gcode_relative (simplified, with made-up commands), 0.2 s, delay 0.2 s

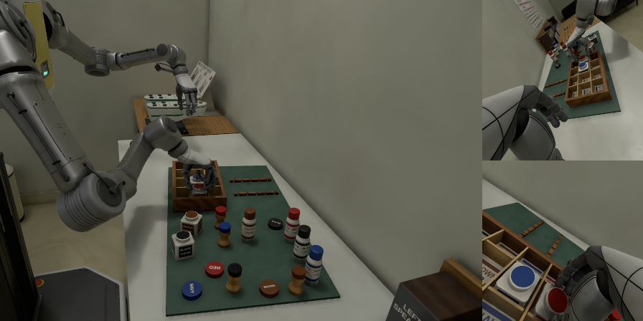R 538 -125 85, 4 1 -100, 99 -15 4, 40, tips 14 20 134, 27 77 136, 6 75 135, -11 46 61. L 573 310 211, 0 0 -100, -34 94 0, 60, tips 12 -13 134, 26 -89 136, 7 -89 135, -11 -44 71. Base. Camera 310 -1050 636, 33 84 -43, 94 -34 7

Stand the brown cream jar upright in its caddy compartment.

T1 G91 G1 X-5.9 Y-15.7 Z16.3 A-0.1 B0.0 C5.5 S61.2
T1 M100 (thumb) 0.7 2.0 0.1
T1 M100 (index) -0.1 1.2 0.0
T1 M100 (middle) 0.0 -1.7 0.1
T1 M100 (ring) 0.0 -1.2 3.4
T2 G91 G1 X0.1 Y0.5 Z-0.2 A0.0 B0.0 C0.0 S59.8
